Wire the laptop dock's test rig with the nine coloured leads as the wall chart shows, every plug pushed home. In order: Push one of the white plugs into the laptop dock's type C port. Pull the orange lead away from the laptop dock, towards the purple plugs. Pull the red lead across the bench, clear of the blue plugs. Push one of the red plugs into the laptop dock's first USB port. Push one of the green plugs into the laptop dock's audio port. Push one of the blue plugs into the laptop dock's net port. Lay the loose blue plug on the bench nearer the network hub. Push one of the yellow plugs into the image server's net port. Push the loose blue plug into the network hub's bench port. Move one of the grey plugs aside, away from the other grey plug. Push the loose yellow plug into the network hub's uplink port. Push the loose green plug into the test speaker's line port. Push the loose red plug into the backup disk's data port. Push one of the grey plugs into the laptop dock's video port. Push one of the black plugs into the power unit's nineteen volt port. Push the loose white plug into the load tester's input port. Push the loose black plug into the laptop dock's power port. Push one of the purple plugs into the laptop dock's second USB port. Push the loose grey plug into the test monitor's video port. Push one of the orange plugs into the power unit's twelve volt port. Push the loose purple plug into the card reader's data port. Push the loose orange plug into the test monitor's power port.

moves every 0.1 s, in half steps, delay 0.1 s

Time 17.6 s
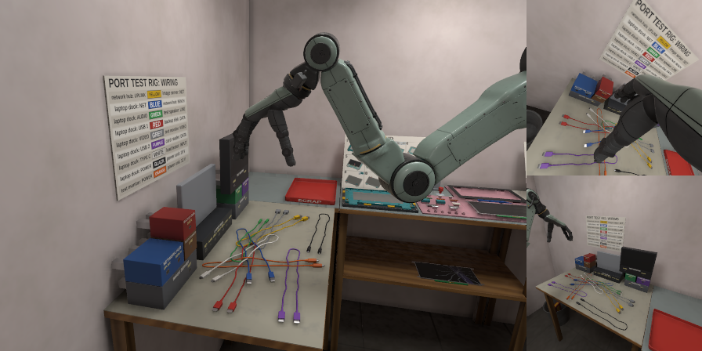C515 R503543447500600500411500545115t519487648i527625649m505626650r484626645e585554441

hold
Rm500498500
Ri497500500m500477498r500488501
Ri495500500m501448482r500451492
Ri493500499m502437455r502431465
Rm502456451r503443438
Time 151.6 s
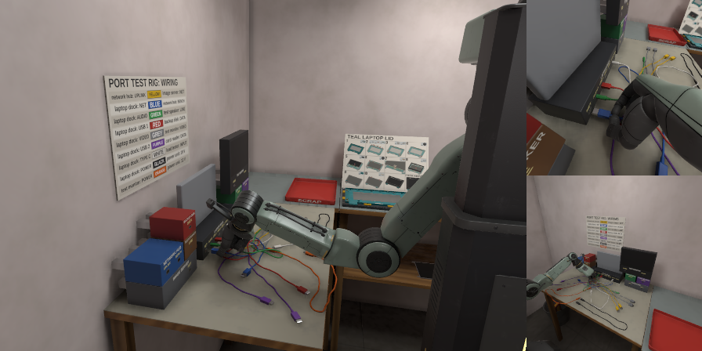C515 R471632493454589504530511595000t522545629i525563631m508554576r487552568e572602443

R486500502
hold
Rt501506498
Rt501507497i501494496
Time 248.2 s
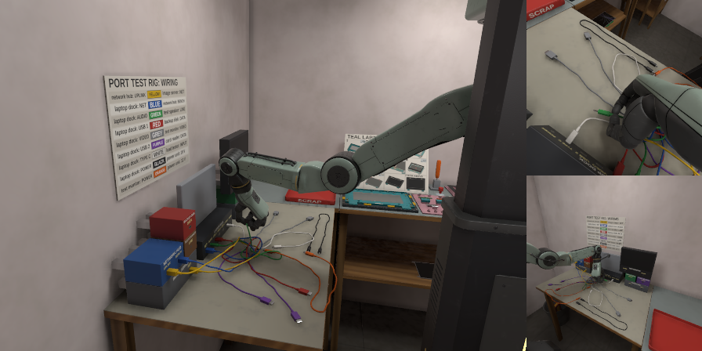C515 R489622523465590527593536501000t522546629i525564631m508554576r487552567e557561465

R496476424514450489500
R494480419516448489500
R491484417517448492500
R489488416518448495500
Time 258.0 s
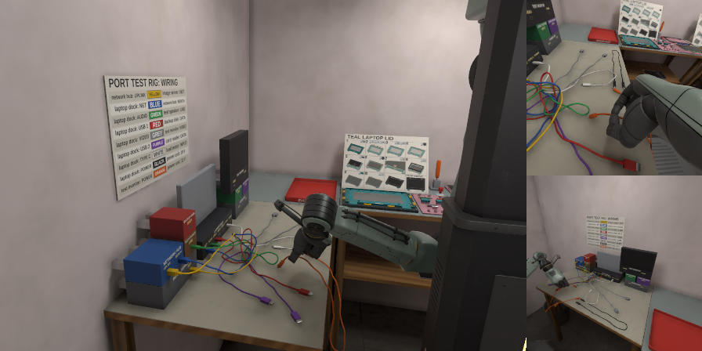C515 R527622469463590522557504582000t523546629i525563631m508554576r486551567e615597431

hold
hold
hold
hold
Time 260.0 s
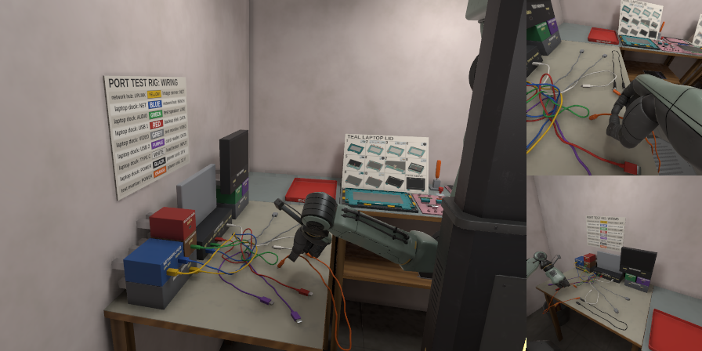C515 R527622472463590521557504582000t523546629i525563631m508554576r486551567e615597432

R500484550
R493486551
R478492554500504500500
R468496554
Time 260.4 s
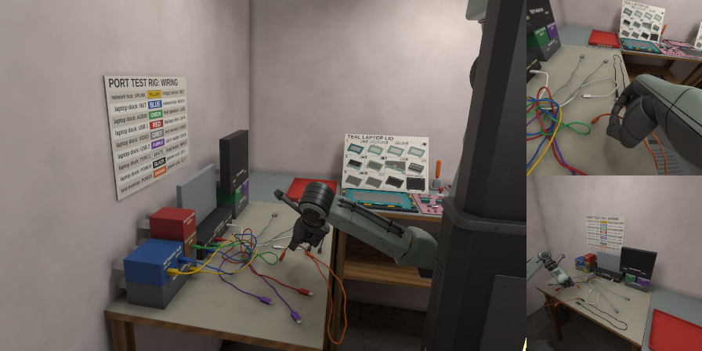C515 R526619483464591521557504582000t523546629i525563631m508554576r486551567e611597434

R466504546502504501500
R471514535503506499500
R482526521
R495538507500502500500
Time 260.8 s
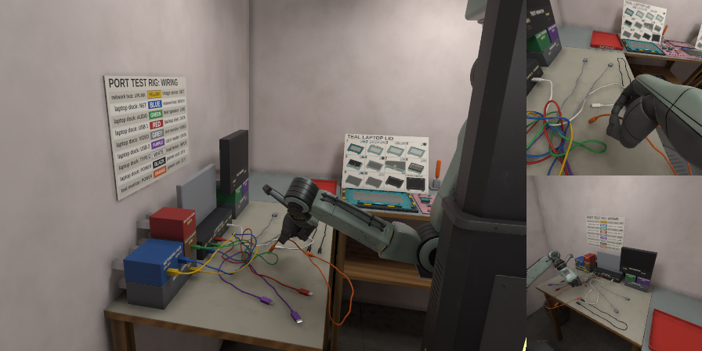C515 R519621493465591523561503580000t523546629i525563631m508554576r486551567e604595436

R509548495499502502500
R517554486
R521550483
R520540485
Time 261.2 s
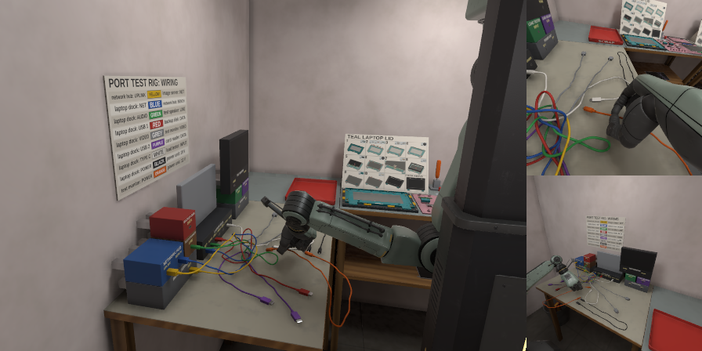C515 R522633491465591523561504579000t523546629i525563631m508554576r486551567e609596435

R514528489
R508516492
hold
R503502499
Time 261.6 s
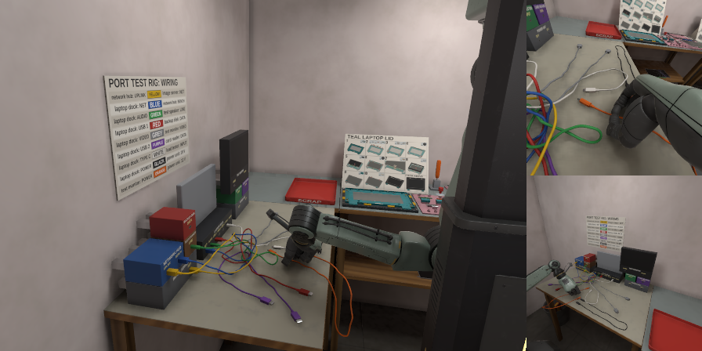C515 R524637489465591523561504579000t523546629i525563631m508554576r486551567e612597434

hold
hold
hold
hold
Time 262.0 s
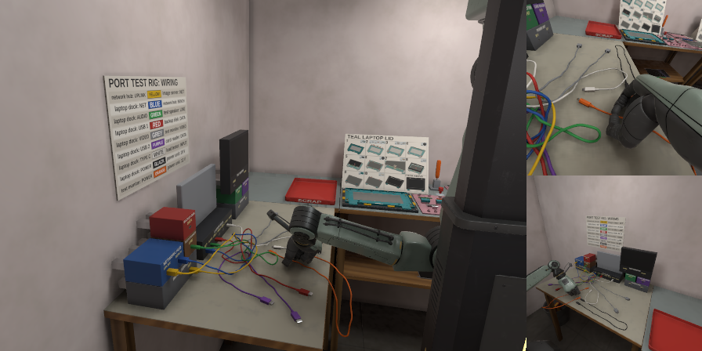C515 R524637489465591523561504579000t523547629i525563631m508554576r486551567e613597434

hold
hold
hold
Rt500507496i501493496
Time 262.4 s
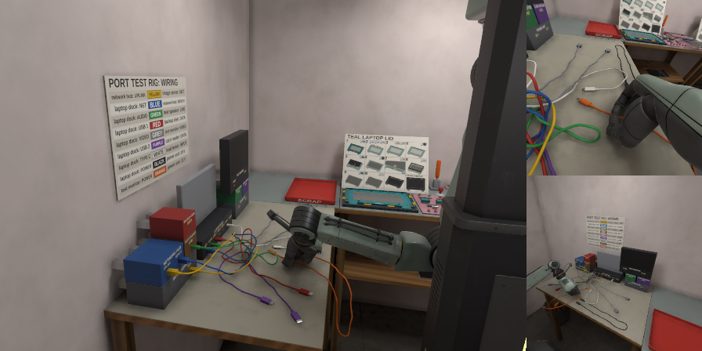C515 R524637489465591523561504579000t523547629i525563631m508554576r486551567e613597434

Rt500504497i501497497m500499503r501499502
Rt500498499i500504499m500499504r501498507
Rt500493500i499510499m500500508r500499509
Rt499492501i498510500m500498510r500500508
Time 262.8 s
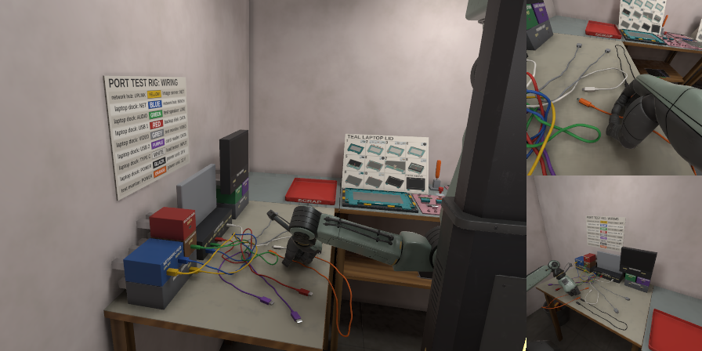C515 R524637489465591523561504579000t523544628i525568630m508553580r487549574e613597434

Rt499492501i498508501m500499509r500499506
Ri499505501m500500503
Rt499496500m500501502
hold
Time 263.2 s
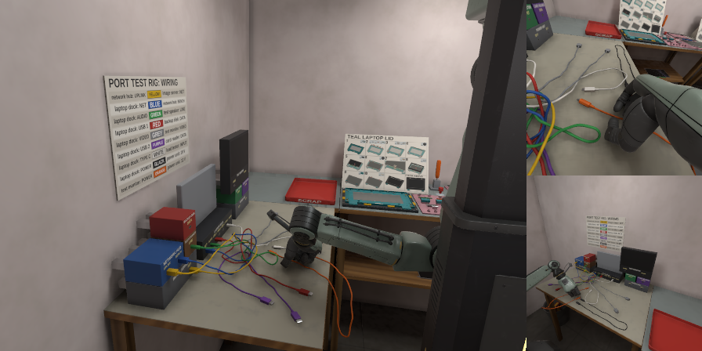C515 R524637489465591523561504579007t522537629i524575630m508552588r487549580e613597434

Rt500499500
Rt500503499i500498499m500500499r500500499
R501498498500498500500t501506498i501496498m500500496r500500496
R500494496500494500500t501507498i501495498
